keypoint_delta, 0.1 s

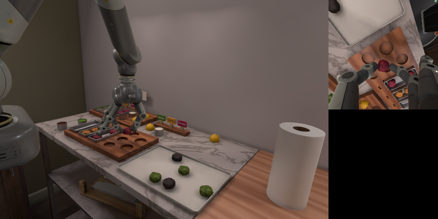R -136 305 778, -2 100 -1, -95 -2 -32, 29, tips 0 -27 176, 30 106 172, 0 25 177, -30 100 175. Base. Camera 392, 1 28 96, 100 -3 0

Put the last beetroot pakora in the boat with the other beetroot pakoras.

R453500527486500495514501505t500507498i500503498m500489497r500500500 B500500500
